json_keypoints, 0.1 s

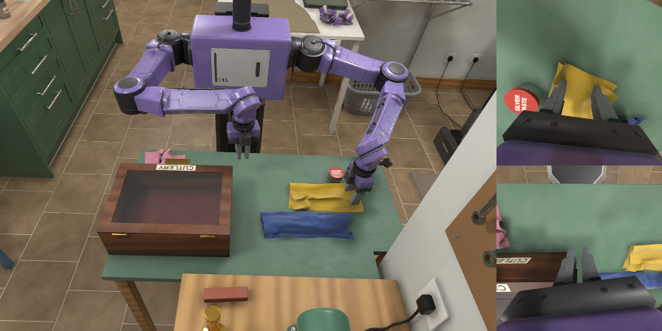R 403 17 123, 0 0 -100, -18 98 0, 15. L 472 391 15, 0 -1 -100, 99 14 -1, 48. Base. Camera 1200 9 931, -68 2 -73, -1 100 4
{"right": {"points": [402.9, 16.3, 242.8, 406.2, -0.5, 122.8, 399.9, 33.8, 122.9]}, "left": {"points": [472.9, 391.9, 134.8, 505.8, 395.9, 14.7, 438.9, 386.4, 15.0]}, "base": [0.0, 0.0, 0.000]}

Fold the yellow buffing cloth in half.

{"right": {"points": [403.1, 16.7, 242.7, 406.4, -0.2, 122.7, 400.1, 34.0, 122.8]}, "left": {"points": [471.7, 425.8, 133.6, 505.2, 430.9, 13.7, 438.4, 420.8, 13.6]}}
